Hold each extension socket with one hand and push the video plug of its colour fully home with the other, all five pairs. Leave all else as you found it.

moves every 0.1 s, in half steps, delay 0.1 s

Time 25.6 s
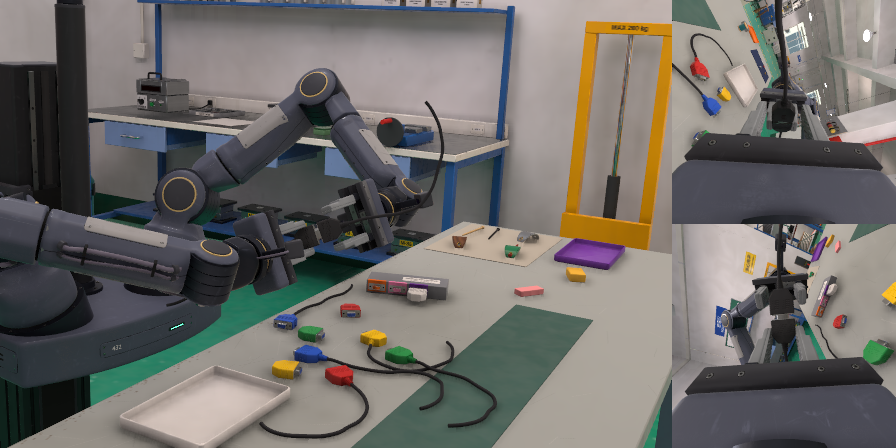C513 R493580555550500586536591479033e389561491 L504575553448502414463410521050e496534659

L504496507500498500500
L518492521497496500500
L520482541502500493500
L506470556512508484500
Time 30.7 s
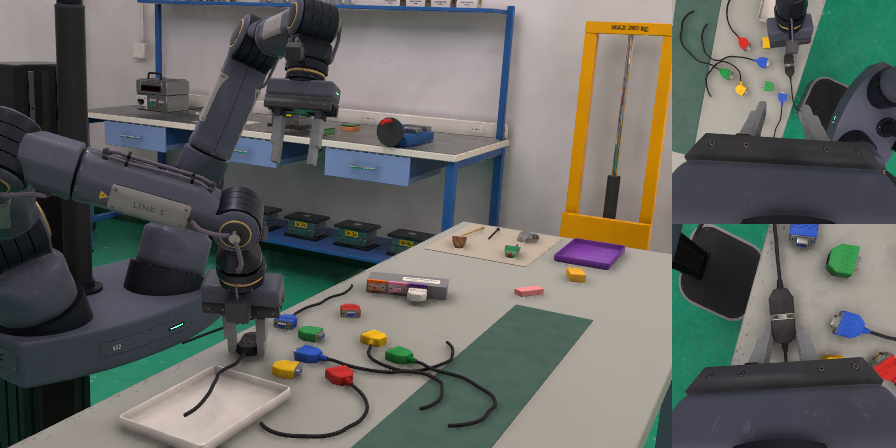C513 R474619534504594534599500489033e397541503 L487553567490594468405500530050e463509658

hold
hold
hold
R501488502 L498508501
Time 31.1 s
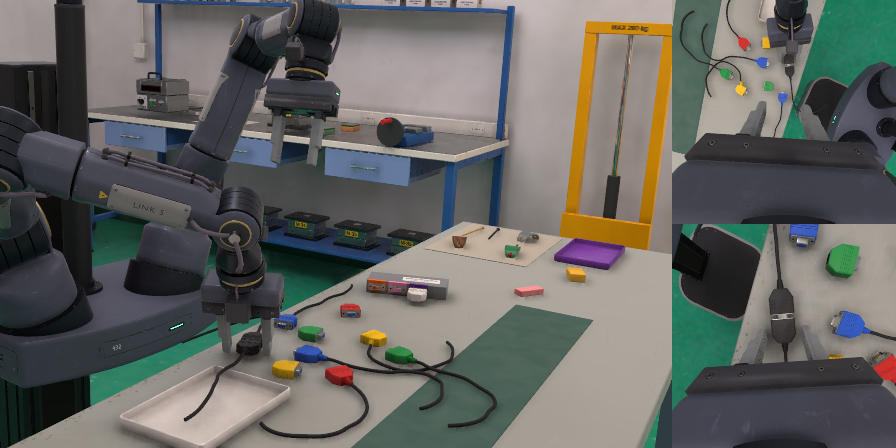C513 R474618534504594534599500489050e397541503 L487553567490594468405500530050e463509658

R501470502497500500500 L498522501
R510448499497516508500 L498542501
R523432499496544522500 L497564503
R534440500493564535500 L500576503
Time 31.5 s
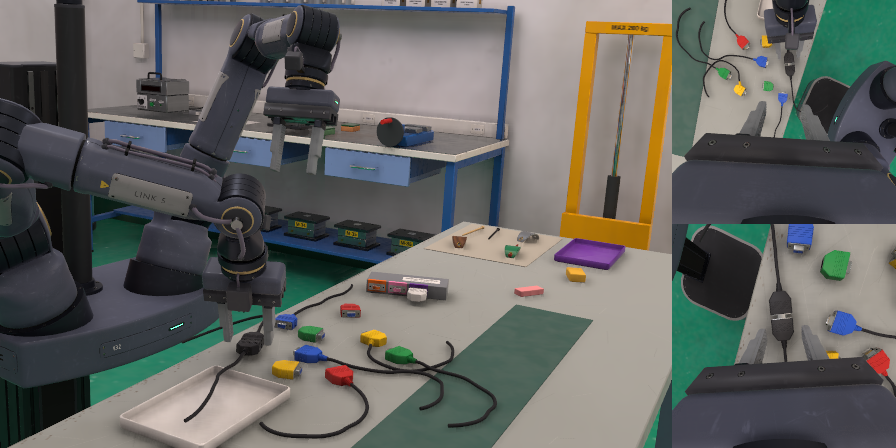C513 R475613533503594533599502485050e398539505 L487558567490594468405500530050e463509659

R540458500490576540500 L500582503
R538478498489580542500 L498582501
R536490498486580539500 L498580501
R537498497482580537500 L498578501
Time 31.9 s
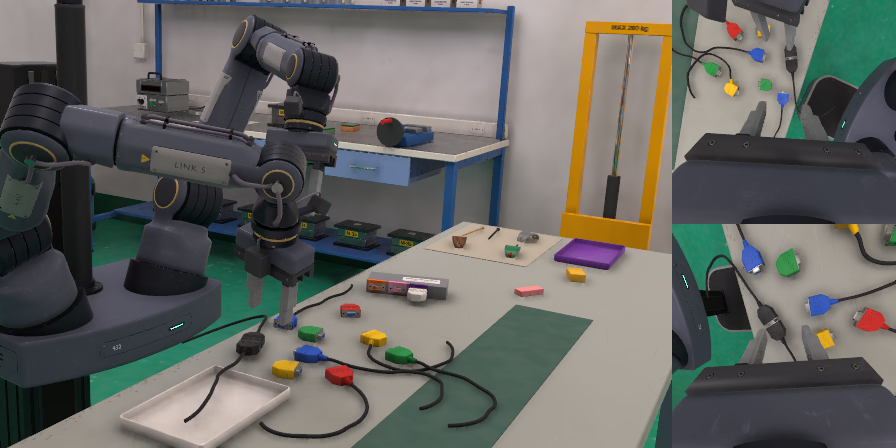C513 R483603533492596528574524437050e410535514 L487575567490594468405500530050e465509659

R538504498479580537500 L498578501
R537510500476582537500 L498582501
R533516498474580534500e567538540 L498580501
R530522498472578529500 L497578503
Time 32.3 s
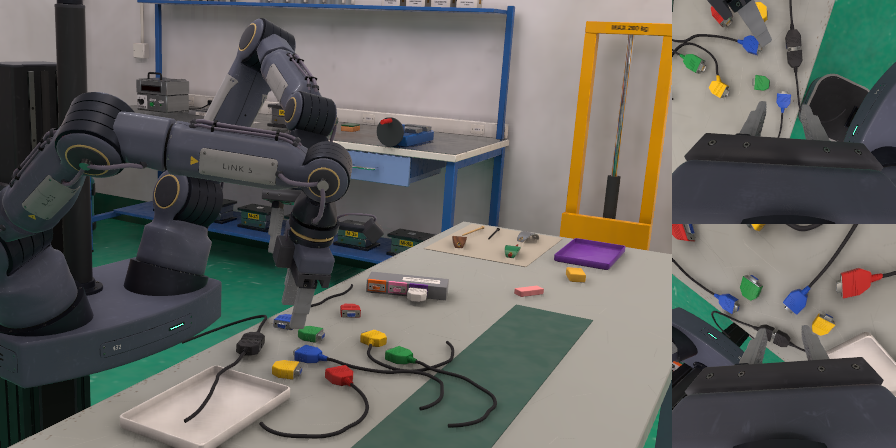C513 R491604532481596522517525405050e425539524 L487593567490594468405500530050e469511656

R524528497473574526500 L498572501
R518526500476558521500 L498558501
R510522499483536514500 L498538501
R503514500492518507500 L497518500
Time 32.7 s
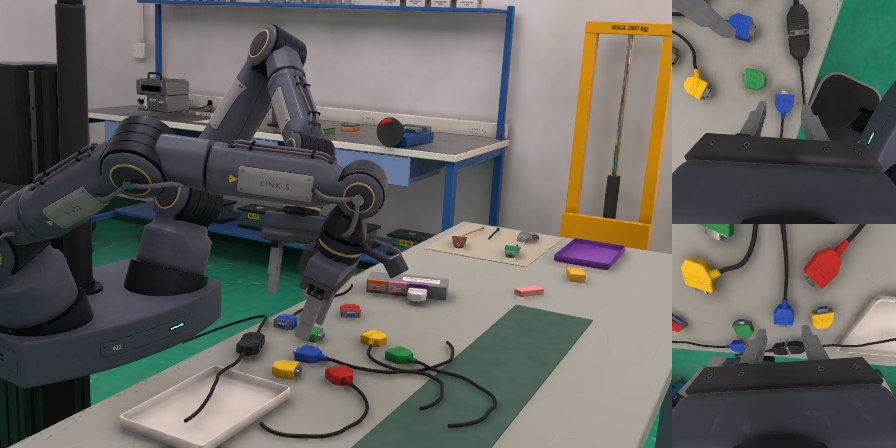C513 R497609532471594516463504407050e436547532 L487609567490594468405500530050e474514651

R498506501497508503500 L496506501
R497500500 L497500500
hold
hold
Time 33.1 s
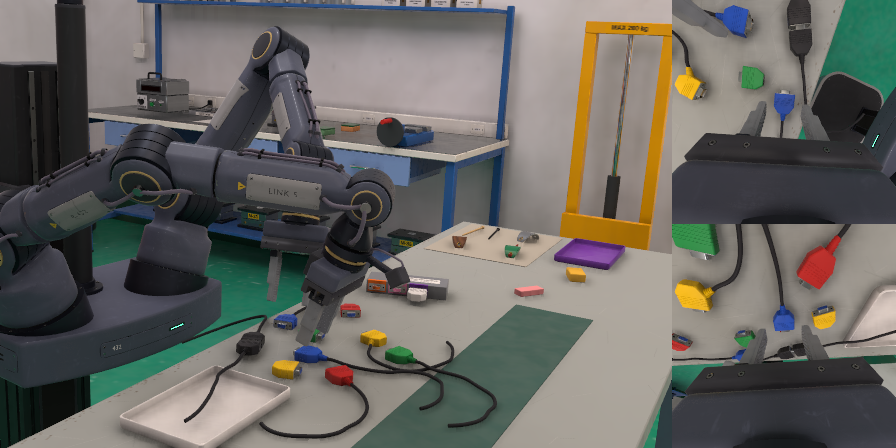C513 R498611532469594515455499411050e438549533 L487611567490594468405500530050e475514650

hold
hold
R497498500 L497498500
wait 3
R497506500 L497508500498500501500
R497516500502500499500 L497518500
R500528500 L497528500
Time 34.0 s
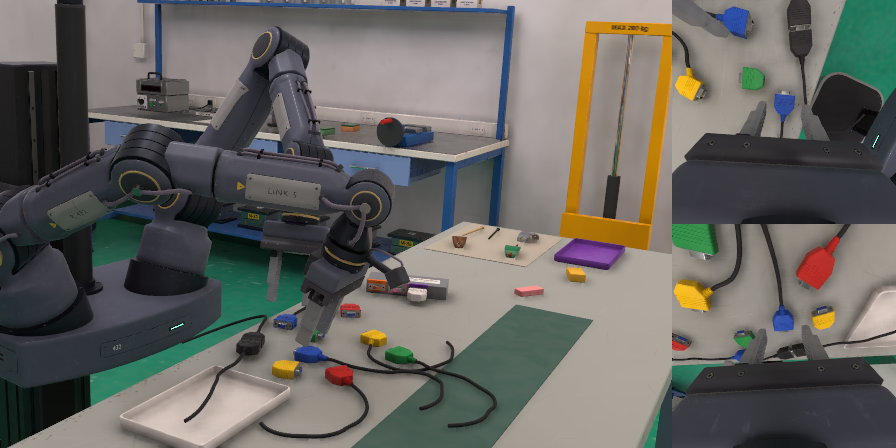C513 R498612532469594515455499411050e438549533 L487612567490594467405500530050e475514650

R500532500 L498530501
R497526500 L498526501
R497516500 L498518501
R498508501
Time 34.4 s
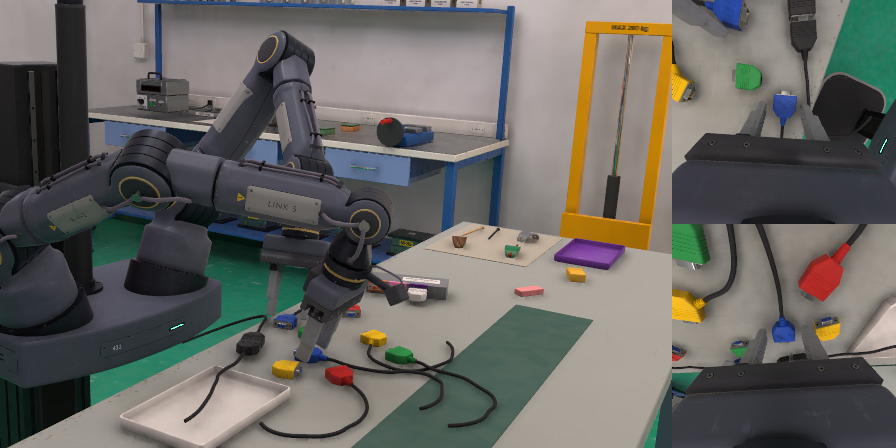C513 R498618532470594516455500411050e438551532 L487618567489594467405500530050e478516648

hold
hold
hold
R497498500500502500460 L497500500500500500460
R497498500500502500460 L497500500500500500460
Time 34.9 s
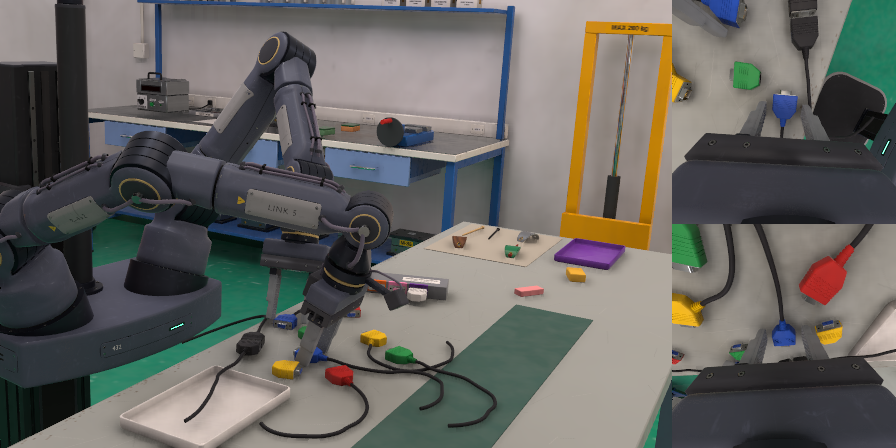C513 R498619532470594516455500411050e439552532 L487619567489594467405500530050e478517647

R497498500499500498460 L498498501500500500460
L498498501
R498498501500500500464
L499500498500500500465
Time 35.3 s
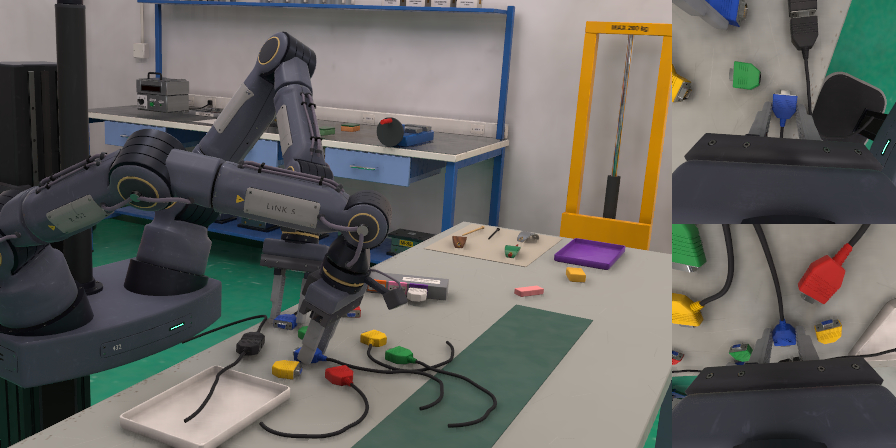C513 R498619531470594515455500411033e438551531 L487619567489594467405500530033e478517647

hold
hold
R497488500 L498490501
R497468503 L498474501
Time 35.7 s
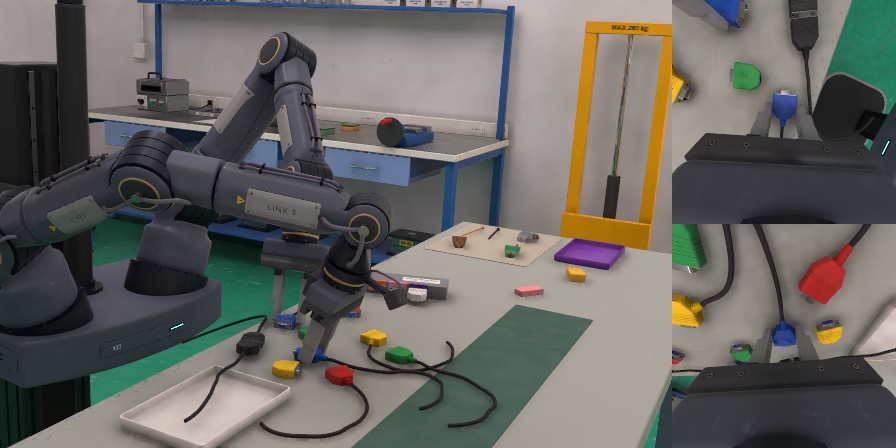C513 R498619532470594516454500411033e438552532 L487619567489594467405500530033e478517647

R498438504500502500500 L500450500
R498406507499508498500 L503424500
R498390513497524497500 L510408496496500501500
R499392520495548494500 L513404494487500503500
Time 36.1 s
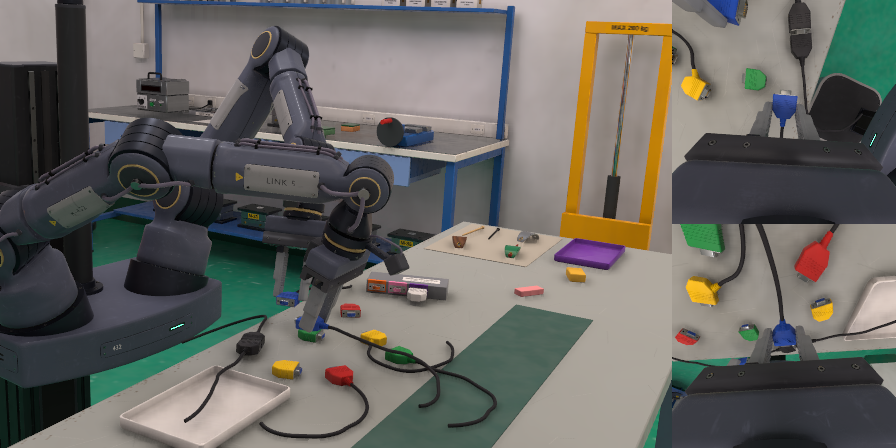C513 R498604533471594516450500413033e437547534 L488607567489594467405500530033e475514651

R500404524493566492500 L521404490477500507500
R497422530495576494500 L525406486471500509500
R496444532500578497500 L531412484465500512500
R497458537510580502500 L537412478456498514500
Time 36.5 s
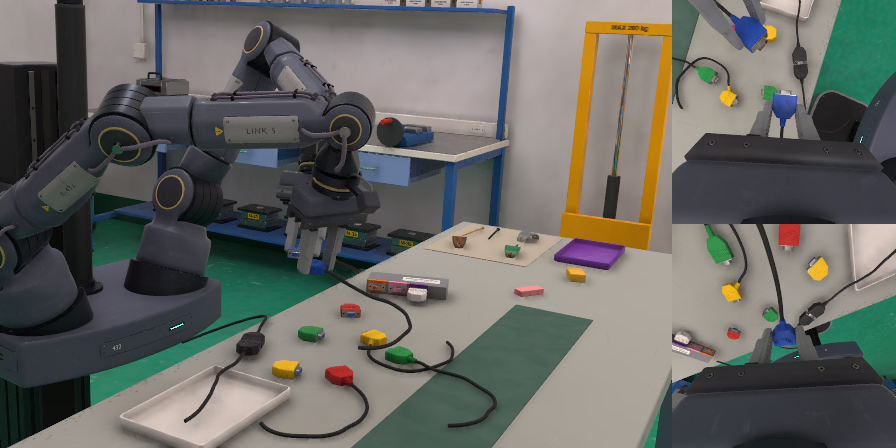C513 R498585538485596523415500447033e430536535 L493586564484586451405500530033e470512660

R497474540521574506500e463478479 L537422473451498514500
R496486538534570505500 L538432470448498516500
R497494537541562501500 L533446468448498516500
R499498535543554497500 L528460465451498514500
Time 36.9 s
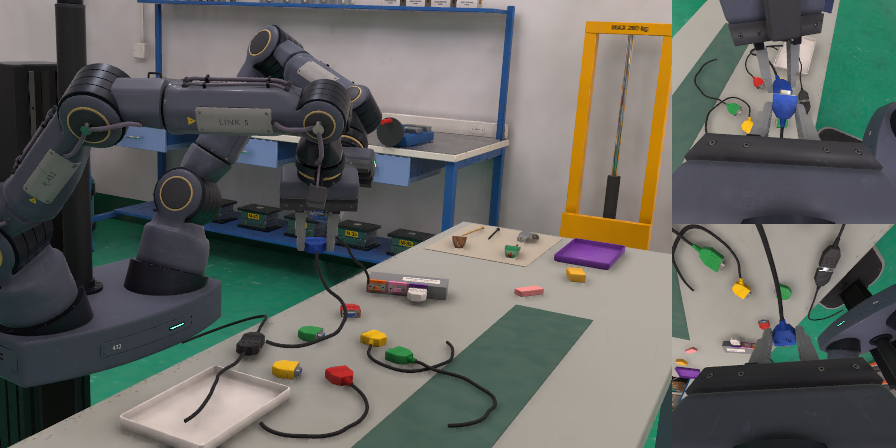C513 R498581546500590544400501498033e421529531 L501571559477561424404499529033e472514666

R499500533539544496500 L518474469458498513500
R498502523527528495500 L506486476471498509500
R499502514516516497500 L499494487483498504500
L498498494
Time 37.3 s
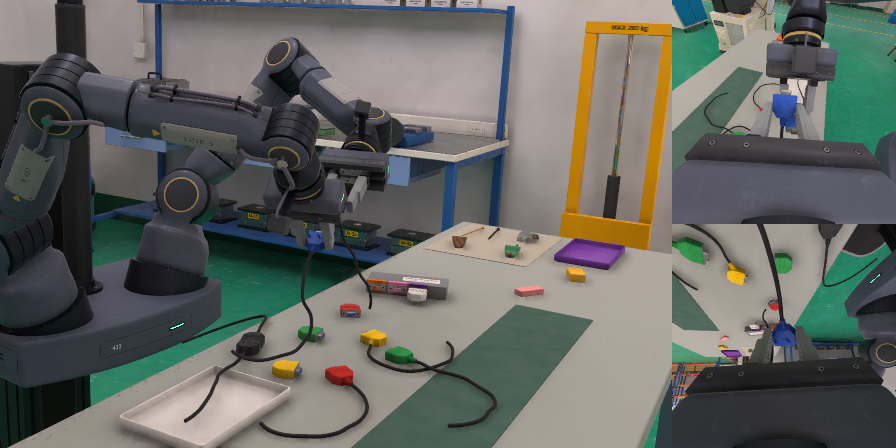C513 R498581552517577562403500526033e411526525 L504566553474537411404500528033e480520669

hold
hold
hold
hold
R497498497491500502500 L497504505510500496500
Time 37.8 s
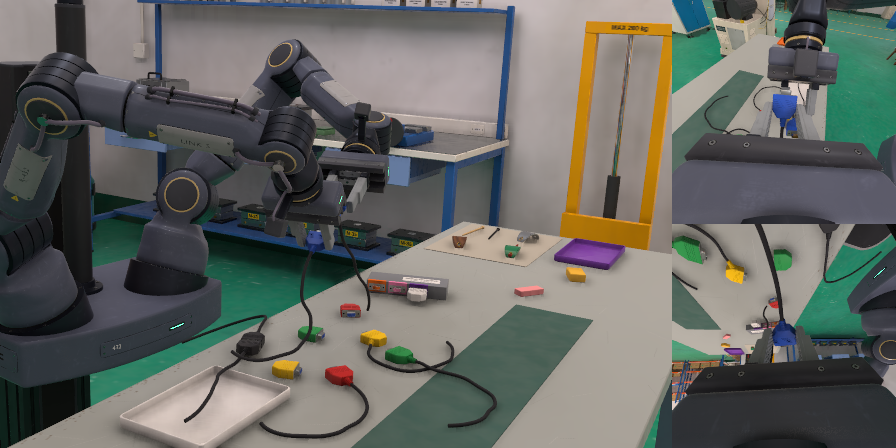C513 R498581552518576563404500528033e410526525 L504566552474535410404500527033e481520669

R499496493480500504500 L496514511525500492500
R500494484465500509500 L494536521545500488500
R502494477452500512500 L494558529559500483500
R503494473449500515500 L495564531564500482500
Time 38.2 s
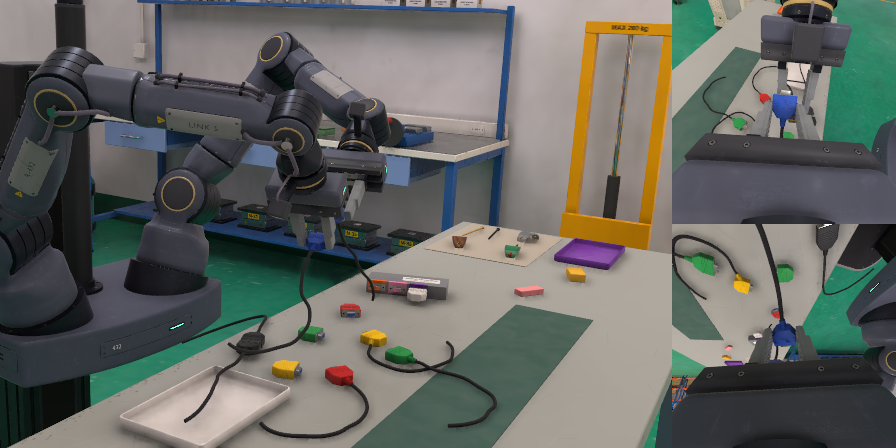C513 R498581550514587548404500528033e412524529 L504572555477557421404500528033e477517666

R503494476452502512500 L497556530559498483500
R500496484464502510500 L499534520545498488500
R499496493477500507500 L496516511529500491500
R499498496489500502500 L498504504515500495500
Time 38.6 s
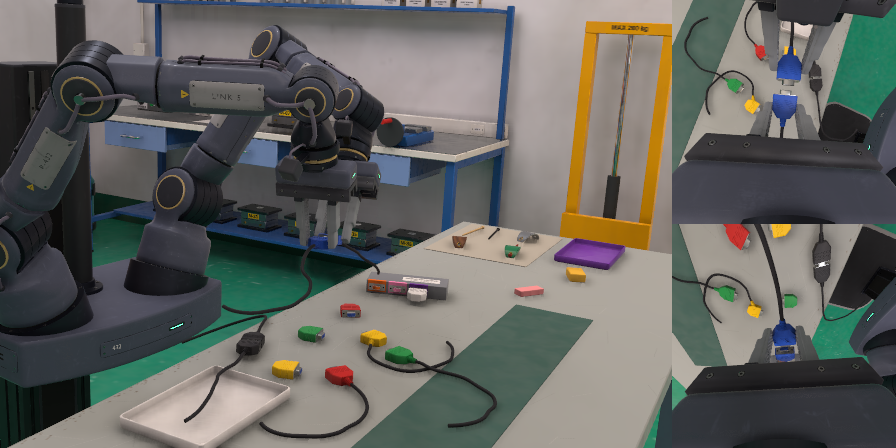C513 R499580546506598520404500528033e417522539 L504582560485584448404500527033e474514657

hold
hold
R497498503
hold
hold
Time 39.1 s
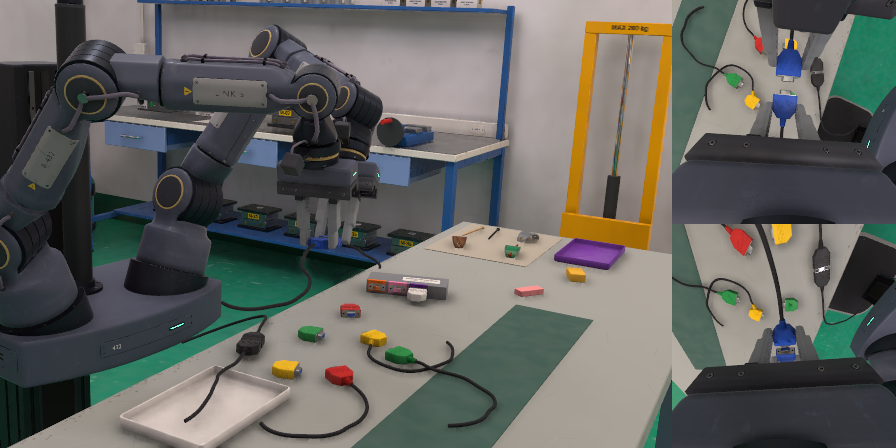C513 R499580545506598517404501528033e417521540 L504582561486586451404500527033e474514656

hold
L496500501
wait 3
R500500506500500503500
R502502511
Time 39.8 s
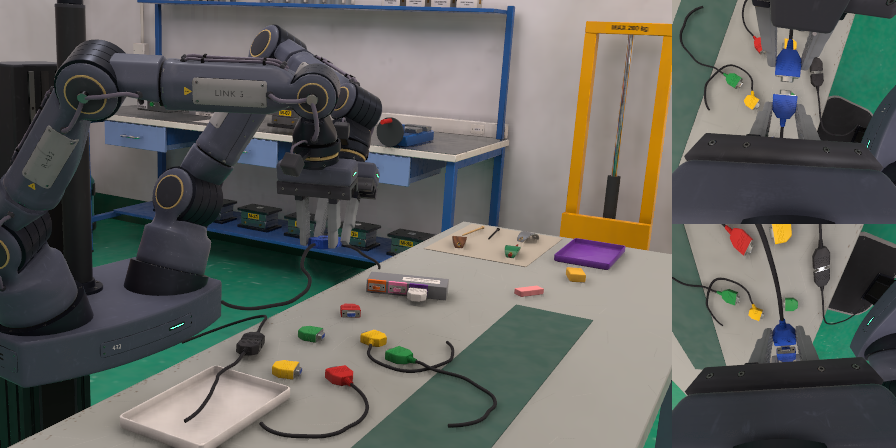C513 R499580546506598517404501528033e417521540 L503582561486586451404500527033e474513656

R503502513
R502500511 L497498500
R501500513503500500500 L496496495
R501500513 L496496493497500500500
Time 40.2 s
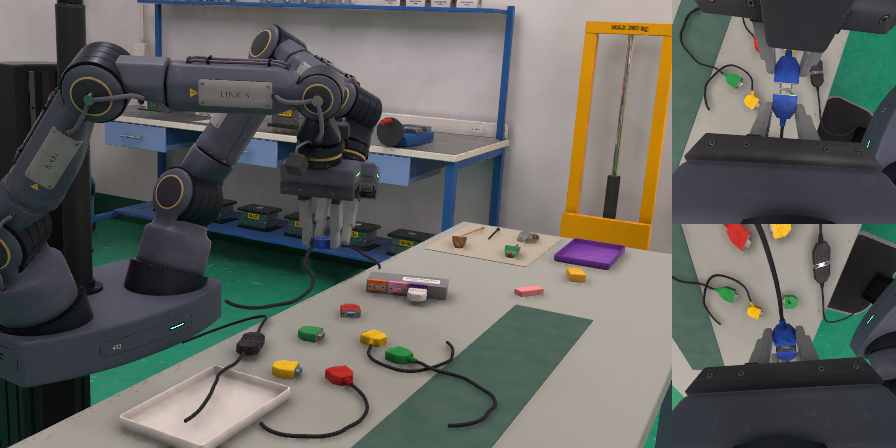C513 R500580548504599517404500528033e419522542 L503582561486586451404500527033e474513656

R502502517504500499500 L495496488496500501500
R504502523506498498500 L493494485493500501500
R504502529507498496500 L491492481
R503502531509498498500 L489490478491502502500
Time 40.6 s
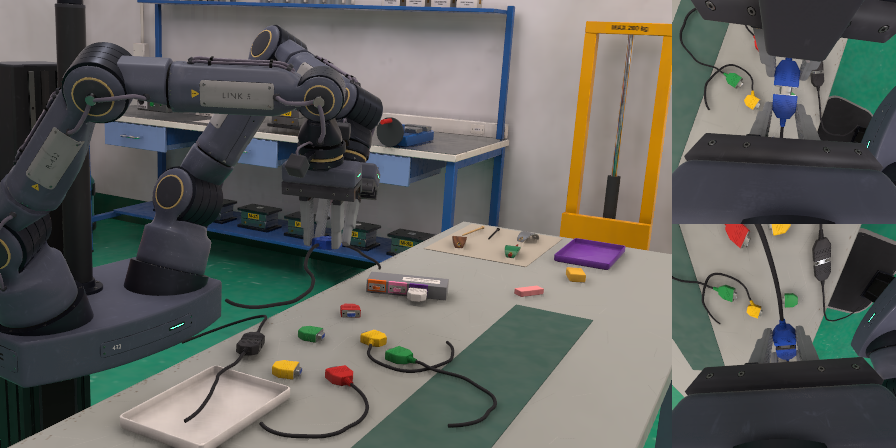C513 R500581549504598517404499529033e419522542 L504583561486586451404500527033e474514656

hold
L490492482
R500500518504496499500 L491494487494500500500
R499498511502498499500 L493494495499500498500
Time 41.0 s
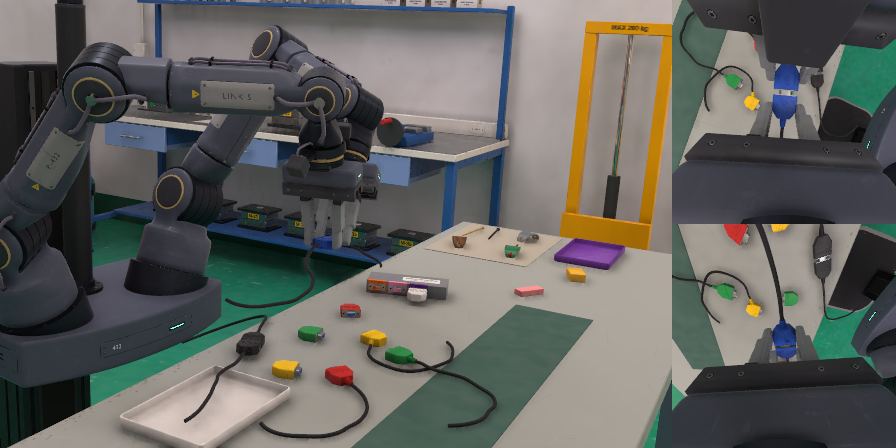C513 R501581549505598518404499529033e419522542 L504583560485586451404499527033e474514655

R497498505500498500500 L496496501502500499500
R496498498498498501500 L498500504502500499500
R496498495 L498500504
hold
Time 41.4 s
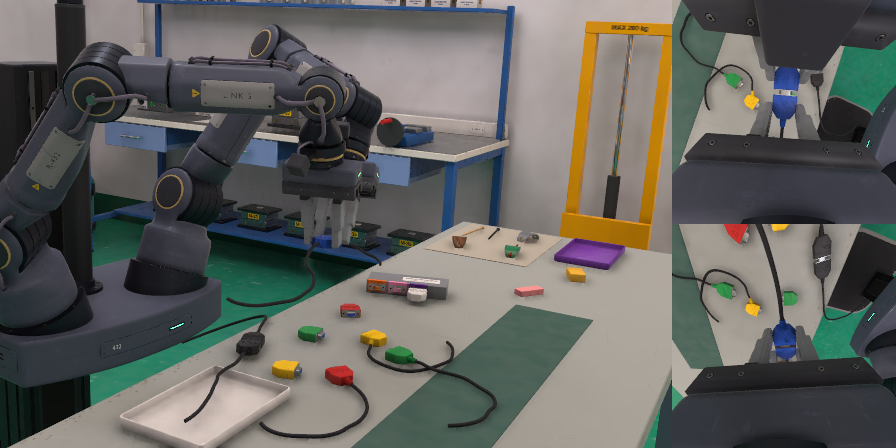C513 R500581550504598517404499528033e419522542 L503582561486586451404500527033e474513656

hold
R497498500500500500500
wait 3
R497498500
hold
hold
R497498500
R497498500500500500517
hold
hold
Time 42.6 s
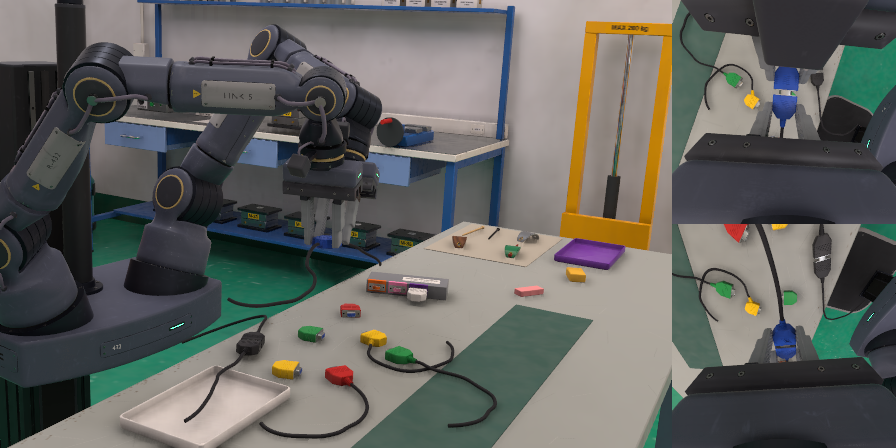C513 R501581550504598518404499527033e420522542 L503582561486586451404500527033e474513656

hold
hold
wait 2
R497492497
R496480490497500500500 L498498501
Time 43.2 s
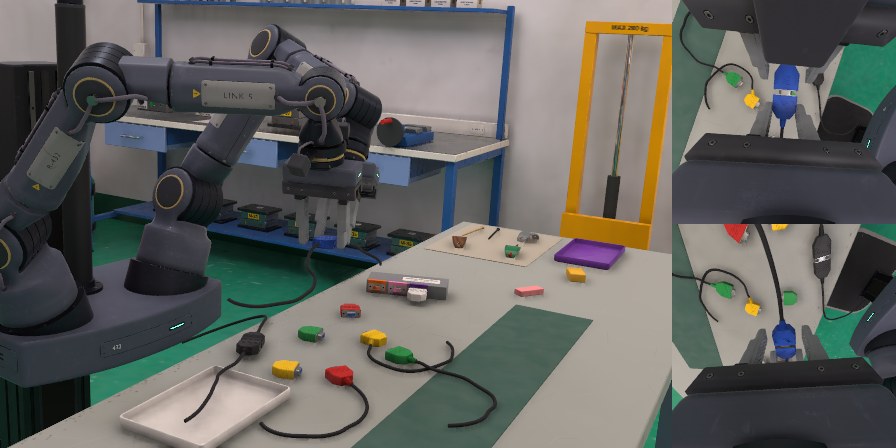C513 R500581550504598517404499527050e420522542 L504583561486587452404500527033e473513656

R496466480 L495496512504504499500
R498458470 L488494529510512496500
R503468458500492500500 L472510541516520494500
R509490447500478500500 L451538548522528492500
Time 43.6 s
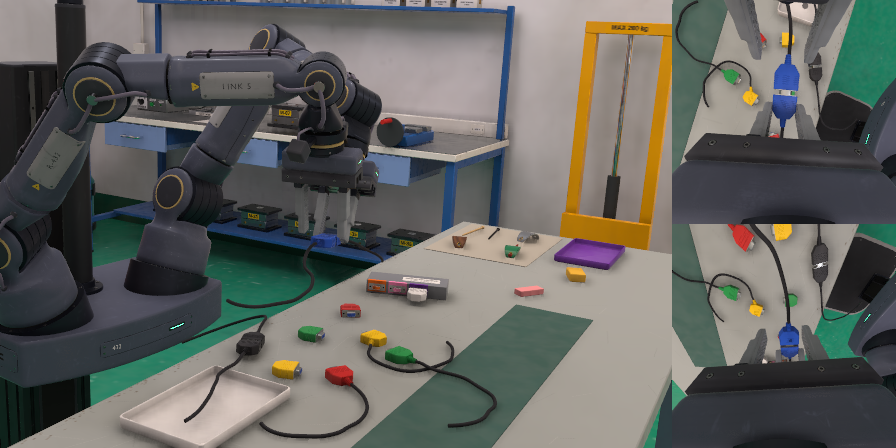C513 R500574546504599516404499527050e420522542 L503582564486588455405500531033e473513657

R511514443498470501500 L449568542519526491500
R511526445497468500500 L464588529510514494500
R511534451500468500500 L478596517504506499500
R512540453500468500500 L485598510
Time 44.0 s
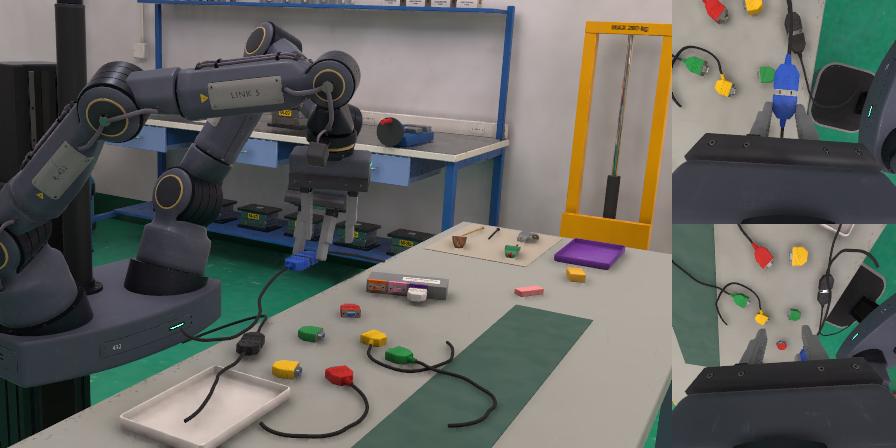C513 R503576534501599516400499509050e426529539 L494595572485594469411501545033e472512657

R510542457500468500500 L491584505
R508540464502468499500 L493570504
R505530475502472499500 L497550503
R503516485500480500500 L498532501
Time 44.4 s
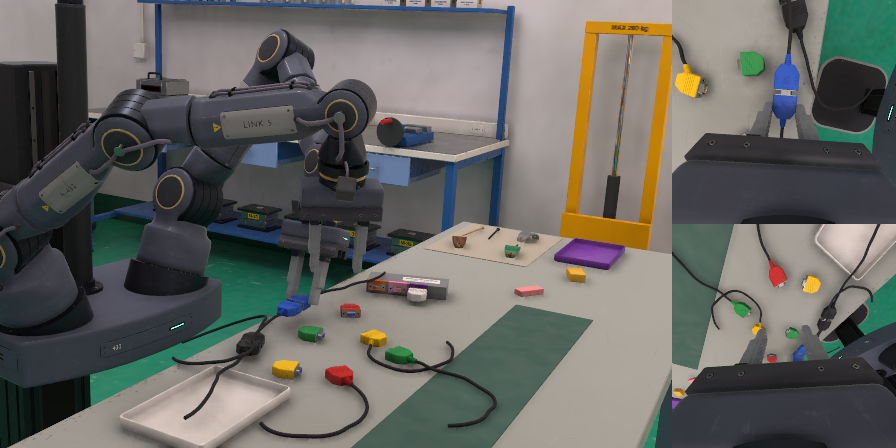C513 R506585525497599517401499484050e432539535 L492614573484594469412500547033e478516653

R499506493500488500500 L498516501
hold
hold
hold
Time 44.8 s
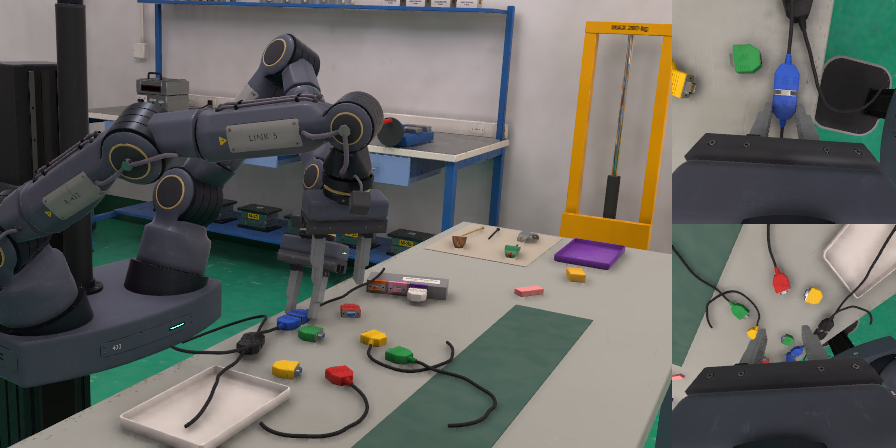C513 R506587523495598517403500474050e435542535 L492619574484594469411500546033e480517651

hold
hold
hold
L498498501502500499517
hold
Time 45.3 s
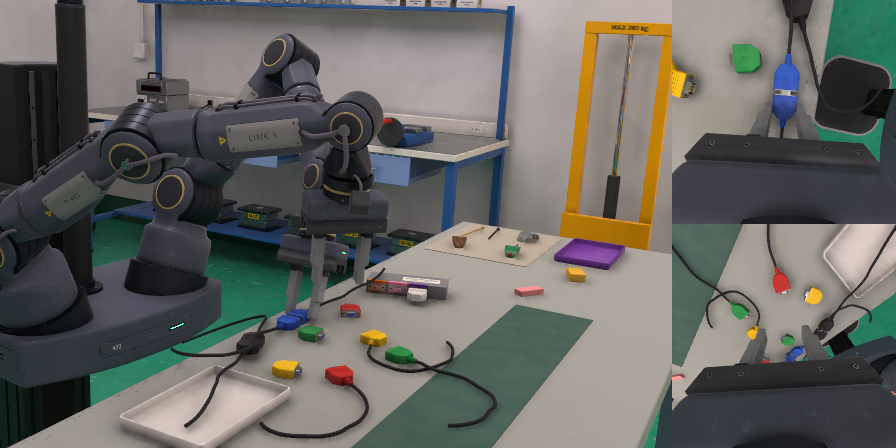C513 R506587523495598517403500474050e435542535 L492619574484594469411500546033e480517651

hold
hold
hold
R499504498496498498500 L497488500
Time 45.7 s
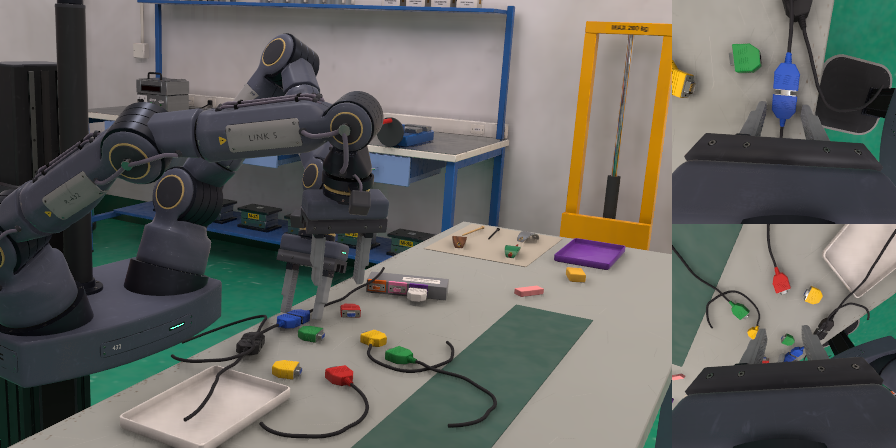C513 R506587523495598517403500474050e435542535 L492619574484594470411500547050e480517651

R499510493492492497500 L500470500
R501526486489486496500 L512444505494492502500
R505546475489482496500 L527422513488480505500
R506560471494482500500 L548430522480466507500
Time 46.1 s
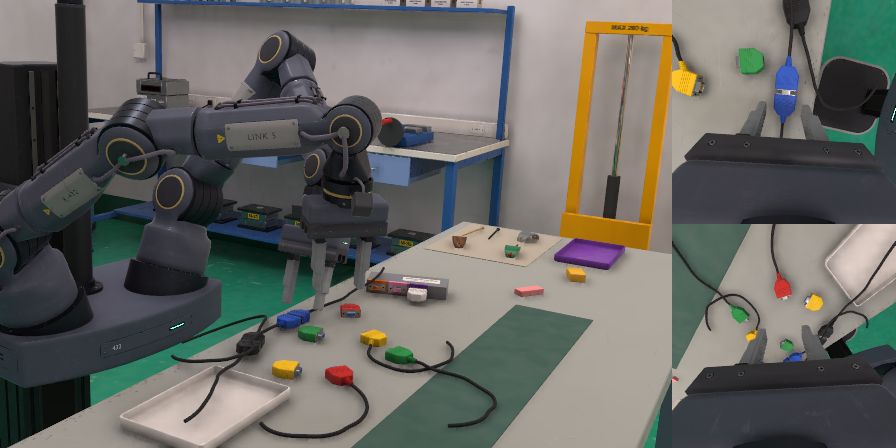C513 R507590521496599511405500469050e434541535 L493613574484593468410500544050e477515654

R506562471501482502500 L567458529473452508500
R506562473507484502500 L574494531467446508500
R503560479510486502500 L566522527467448505500
R502548487508492503500 L547536520474460501500
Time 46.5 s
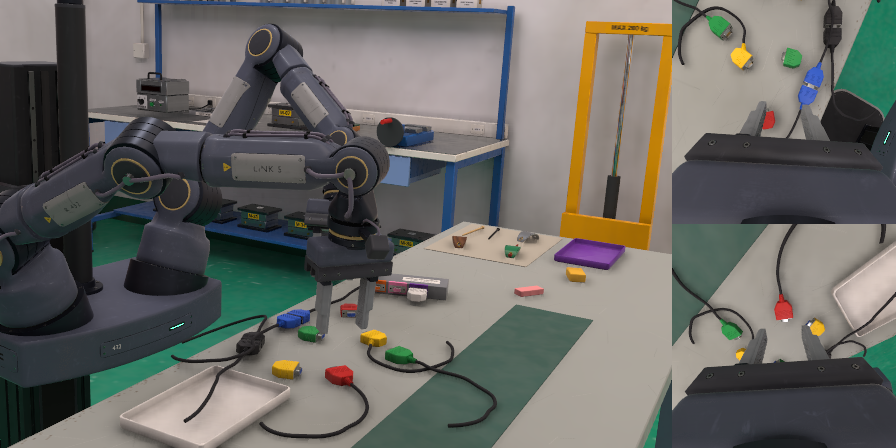C513 R508603515494599511410499457050e437549532 L506603579493584447401501513050e471513665

R499534493505496503500 L525534513484474500500
R499516498 L508520506494488500500
R496506498 L498508501
R497500500
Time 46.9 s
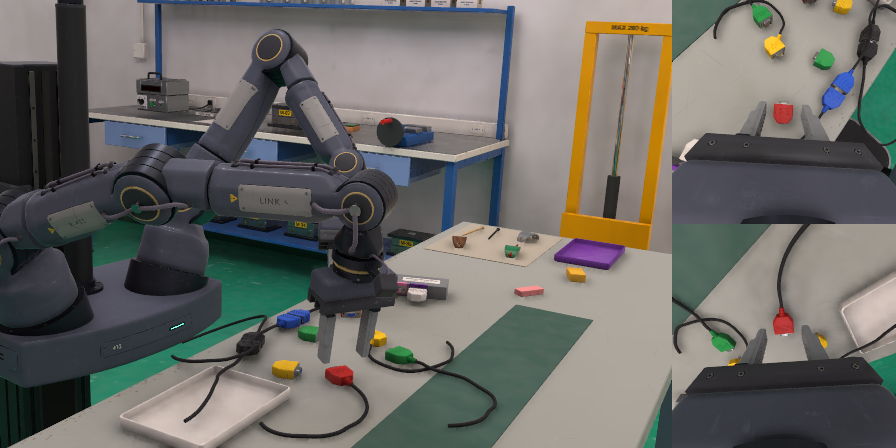C513 R509611513491599515412499453050e440556531 L513610582505577436400500492050e474516669

hold
R498498501500498500500
L498498501
hold
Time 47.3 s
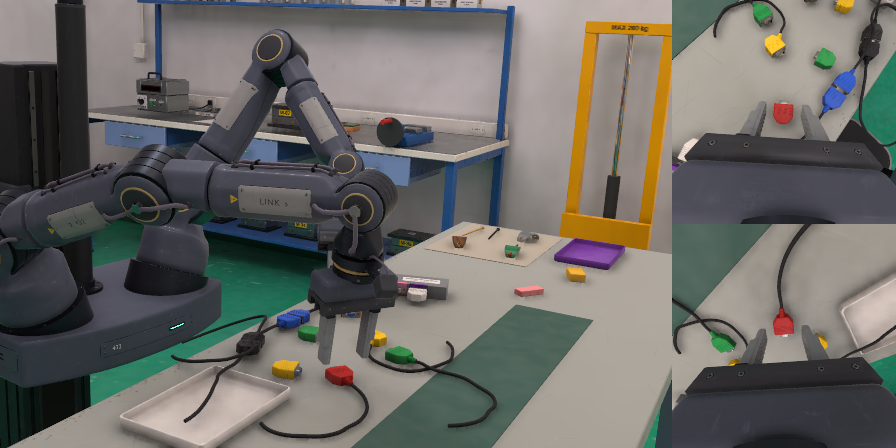C513 R509611513491599515412500453050e440556531 L513610582505577436400500492050e474516669

hold
R496506501 L497504500499500498500
R494514502 L497514500
R497524503502500499500 L499524498
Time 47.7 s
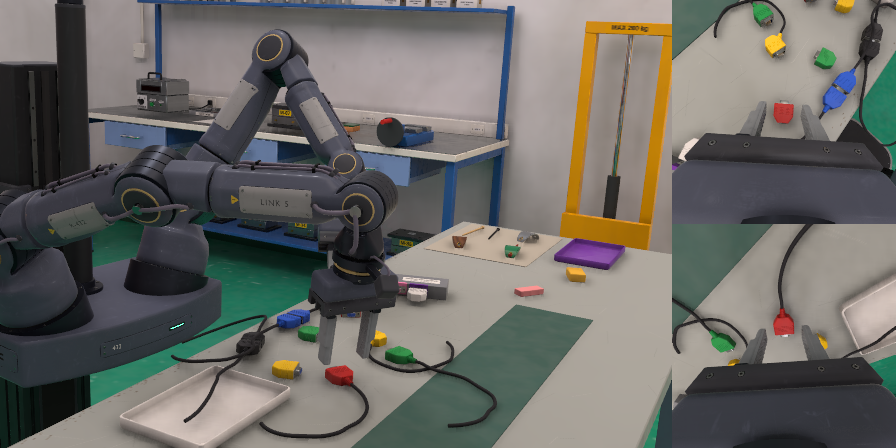C513 R509612513491599515412499452050e440556531 L513611582505577436400501492050e474516669

R498530501 L499530498
R497530500 L497530500
R497520500 L496520501498500501500
R496510501 L497510500
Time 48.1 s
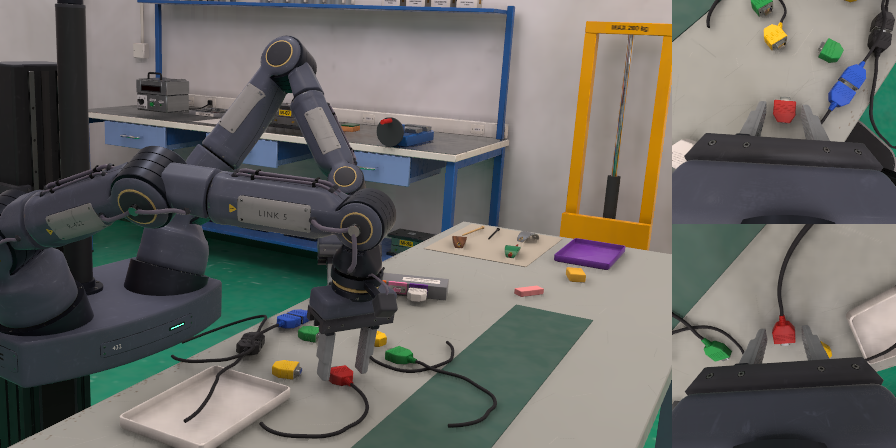C513 R509618513492598515412500452050e440557529 L513617582505577436400500492050e479519669

hold
hold
R498498501500500500460 L498498501502500499460
R498498501500500500460 L498498501500500500460
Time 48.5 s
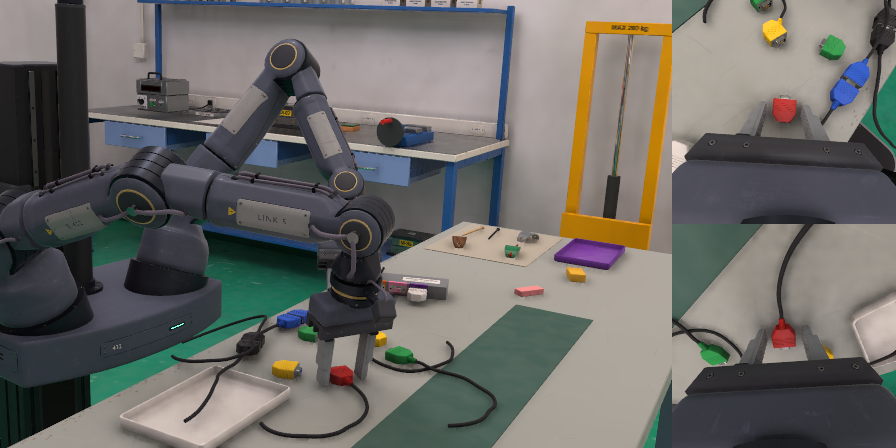C513 R509620513492598515412500452050e439557529 L513618582505576436400500492050e480520669

R497498500500500500460 L497500500500500500460
R497498500500500500460
hold
L498498501500500500463
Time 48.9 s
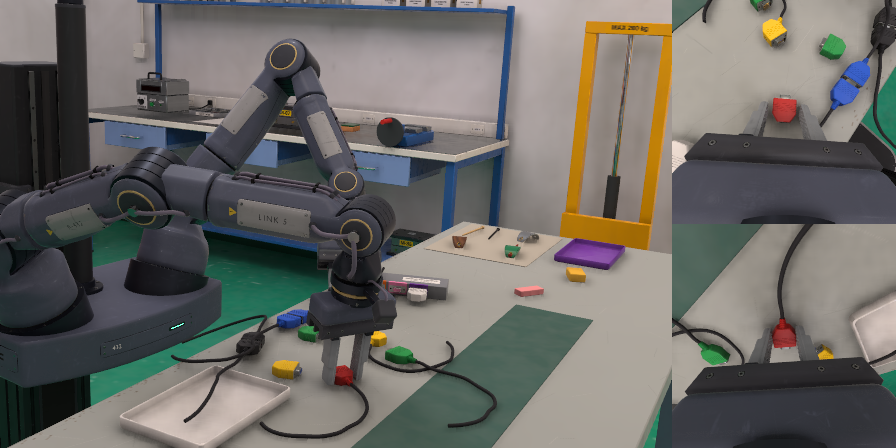C513 R509620513491598515412500452033e440557529 L513618582505577436400500492037e480520669

hold
R498488501 L497484500
R498470501 L497464500
R497442508 L496432498499500498500
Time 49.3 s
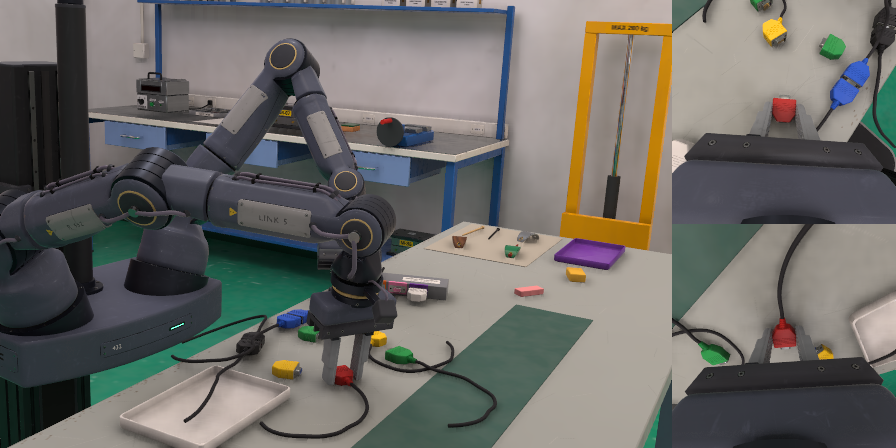C513 R509619513491598515412500452033e440557529 L513617582505577436400500492033e479519669

R497416518499502498500 L496400495493500498500
R499406535499506498500 L491380489482502497500
R498410552499514498500 L488376484466502498500
R499430569497520500500 L487390479455502500500
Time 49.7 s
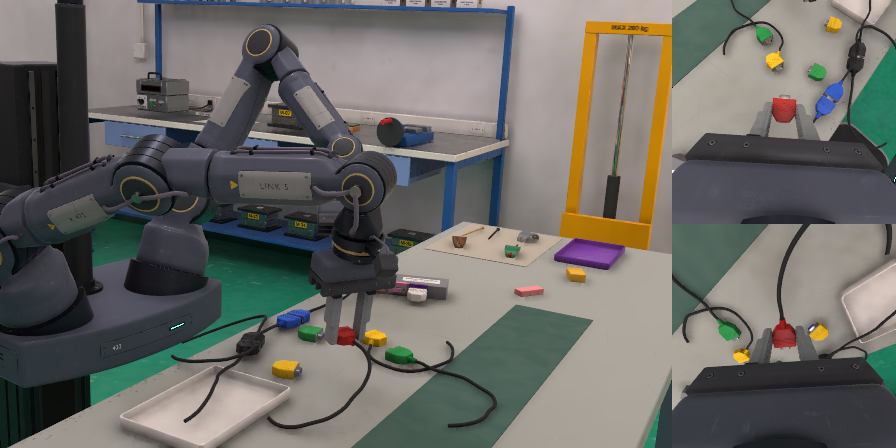C513 R509603517493599515411500454033e440552533 L512598581506572431400501493033e467513672

R498448584497524500500 L486408475448500498500
R499468596503528500500 L487426469444500496500
R497484603510530502500 L488440468444500496500
R498498605522528504500e490482504 L490454464444500496500e549526513
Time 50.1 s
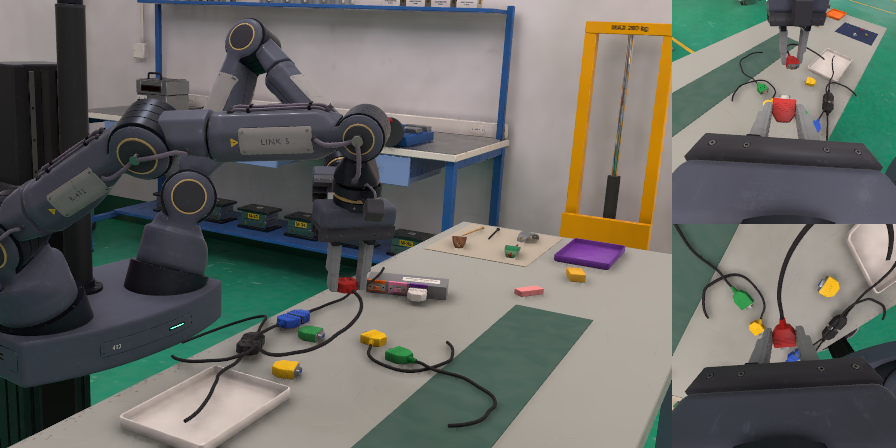C513 R510592534495599515405500470033e435540539 L510578576506544410400500493033e460511677

R496508599534526505500e491498487 L493468464445500495500e573540514
R495510576536522505500 L495480467454500495500
R495506546528516502500 L497490479469500498500
R496502522517508501500 L497496487485500497500
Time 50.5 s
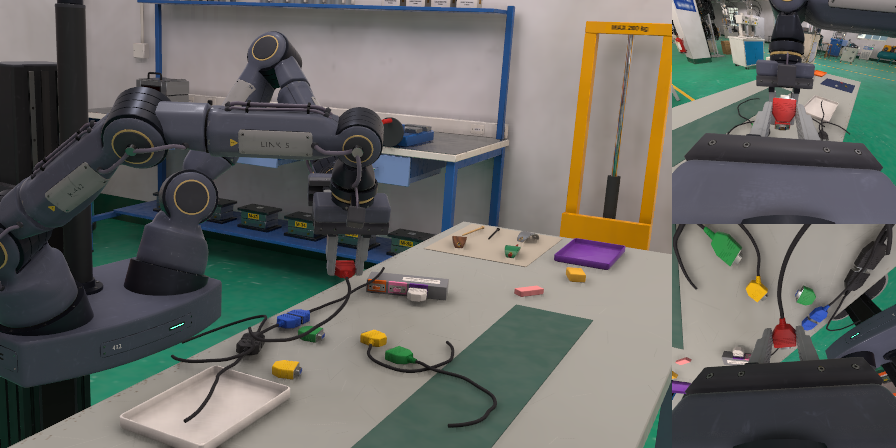C513 R509593555496593535401500489033e433537539 L509571568507507400400500493033e472518679

L495498494494500500500
hold
hold
hold
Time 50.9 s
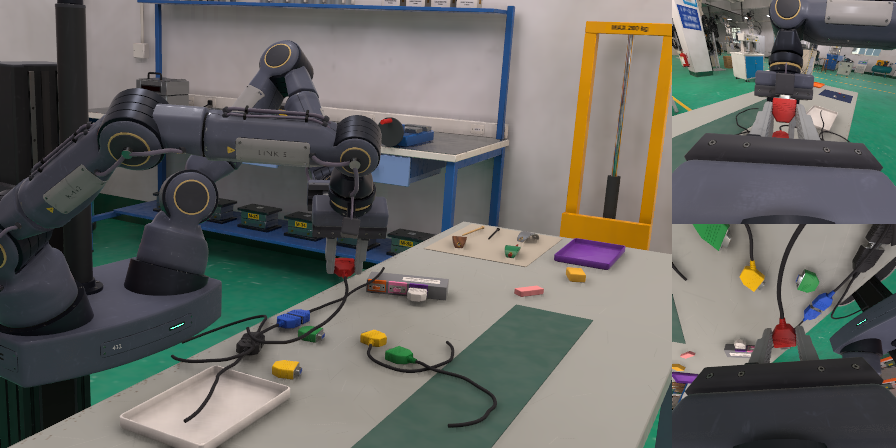C513 R509593558497590542400500493033e433538537 L508570567507500400400500493033e477521680

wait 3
R497500500
hold
hold
R497498500500500497500 L497498500498500501500
R499496498502498487500 L497498500499500511500
R502492499507496475500 L494500500501502526500
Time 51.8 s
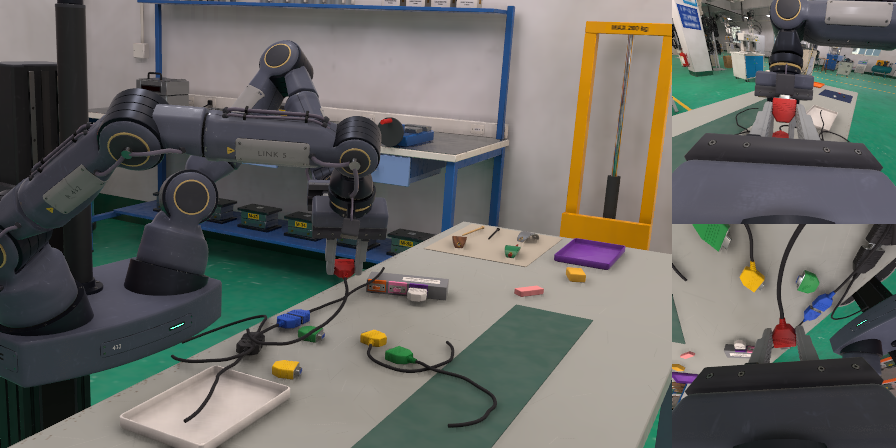C513 R509594558497591542400500493033e432537537 L508570567507499400400500493033e477521680

R504484499512492455500 L490500501504506544500
R509474498516488436500 L487502503503508561500
R510464496519488425500 L487504506504508571500
R512458495521486424500 L487506506505510573500
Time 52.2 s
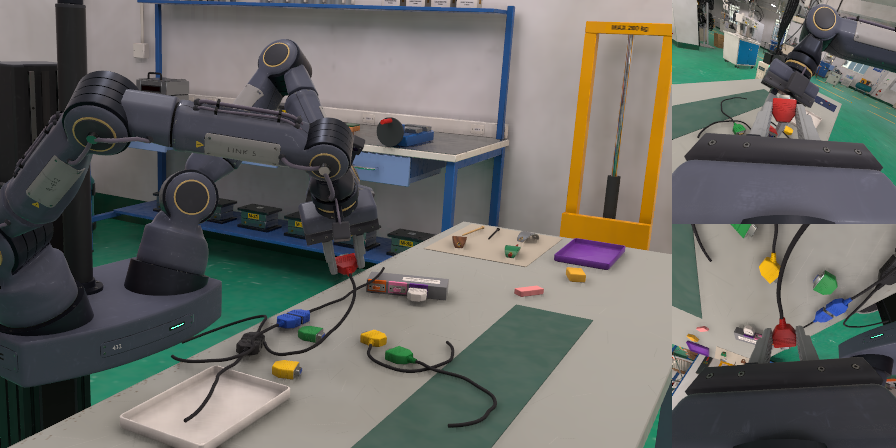C513 R511591558521584550406531488033e420531528 L507571567503502400405470496033e476521680

R512456495519486425500 L488504505505510573500
R510456496519486425500 L490504506503510577500
R510456499519486425500 L488502505503510577500
R508456501519486425500e470612404 L493502504505510575500
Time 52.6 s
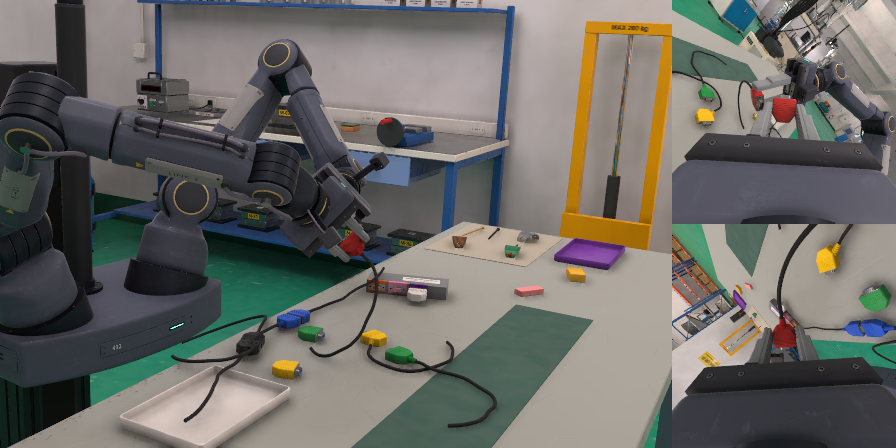C513 R513582557555554564438578488033e405534512 L505572569493505400435424501033e476521680

R504460502519486428500 L496502501505510575500
R498464501519488433500 L497500497504508571500
R497474503515492450500 L500498497502506554500
R495486504509496468500 L500498497500504534500
